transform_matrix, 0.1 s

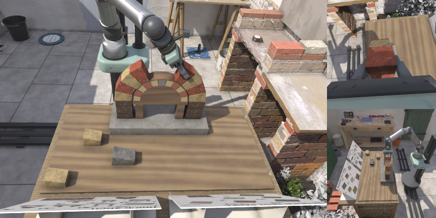R 578 353 320, 1 61 -80, 100 -2 0, 56. Base. Camera 1344 181 858, -71 9 -70, 6 100 7
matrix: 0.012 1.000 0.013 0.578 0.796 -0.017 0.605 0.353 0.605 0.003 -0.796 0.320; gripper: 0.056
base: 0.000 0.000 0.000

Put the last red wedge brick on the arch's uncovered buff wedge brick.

gripper: 0.072
